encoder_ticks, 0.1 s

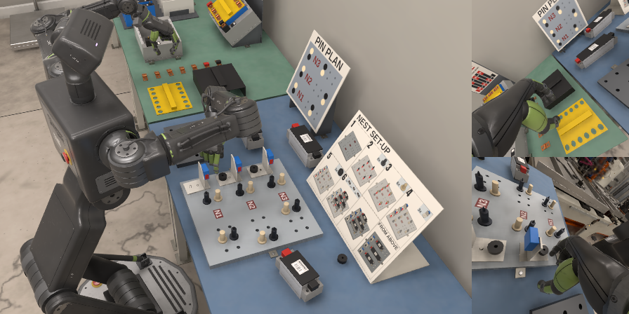R joints 95 8 -115 88 -67 99 32, 381 -77 39, 5 -5 -100, -71 -70 0, 40, tips 15 7 124, 15 81 125, 6 44 74, -10 40 66, -22 39 60. L joints 86 85 -70 111 92 -68 7, 445 376 218, 0 -1 -100, -94 35 0, 34, tips 15 -23 124, 24 -72 125, 6 -71 125, -10 -40 66, -21 -39 59. Torso joints 443. Base. Camera -232 -1077 1174, 41 60 -69, 82 -57 0
3124,2141,743,3050,1281,3177,2414,40,15,7,124,15,81,125,6,44,74,-10,40,66,-22,39,60,3023,3012,1256,3307,3093,1274,2124,34,15,-23,124,24,-72,125,6,-71,125,-10,-40,66,-21,-39,59,443,0,0,2048

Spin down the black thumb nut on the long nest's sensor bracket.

3128,2195,729,3095,1260,3167,2405,42,14,7,124,15,86,125,6,44,74,-10,40,66,-21,39,60,3024,3012,1256,3308,3092,1273,2125,34,15,-23,124,24,-71,125,6,-72,125,-10,-40,65,-21,-39,59,443,0,0,2048
